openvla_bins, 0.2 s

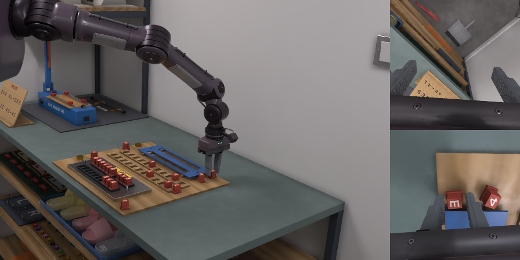R 60 139 1694, -5 95 30, -71 18 -68, 31. L -911 -304 1821, -6 95 31, -99 -9 10, 110. Base. Camera 683, 5 -95 -31

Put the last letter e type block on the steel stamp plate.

128 128 128 128 128 128 0 128 128 128 128 128 128 255 128 128 128
